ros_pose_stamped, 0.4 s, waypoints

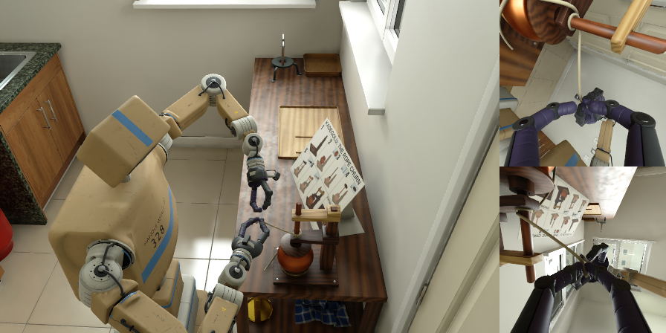R 387 65 269, 28 96 -8, -96 28 0, 0, tips 0 -6 147, 0 8 148. L 397 105 273, 17 -86 -47, 50 -34 80, 14, tips 0 15 130, 0 -15 130. Base. Camera 435 -825 1273, -6 75 -65, 100 6 -3
right_pose: {position: {x: 0.3871, y: 0.0649, z: 0.2686}, orientation: {x: -0.442, y: 0.589, z: 0.408, w: 0.540}}
right_gripper: {position: 0.0000}
right_thumb: {thumb_x: 0.0000, thumb_y: -0.0056, thumb_z: 0.1468}
right_index: {index_x: 0.0000, index_y: 0.0084, index_z: 0.1477}
left_pose: {position: {x: 0.3972, y: 0.1052, z: 0.2732}, orientation: {x: 0.815, y: 0.267, z: -0.061, w: 0.510}}
left_gripper: {position: 0.0143}
left_thumb: {thumb_x: 0.0000, thumb_y: 0.0155, thumb_z: 0.1300}
left_index: {index_x: 0.0000, index_y: -0.0154, index_z: 0.1303}
base: {forward: 0.0000, left: 0.0000, turn_left: 0.000}

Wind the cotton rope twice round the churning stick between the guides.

right_pose: {position: {x: 0.3869, y: 0.0651, z: 0.2686}, orientation: {x: -0.442, y: 0.589, z: 0.408, w: 0.540}}
right_thumb: {thumb_x: 0.0000, thumb_y: 0.0059, thumb_z: 0.1409}
right_index: {index_x: 0.0000, index_y: -0.0095, index_z: 0.1396}
left_pose: {position: {x: 0.4012, y: 0.0949, z: 0.2645}, orientation: {x: 0.813, y: 0.273, z: -0.063, w: 0.510}}
left_gripper: {position: 0.0147}
left_thumb: {thumb_x: 0.0000, thumb_y: 0.0149, thumb_z: 0.1302}
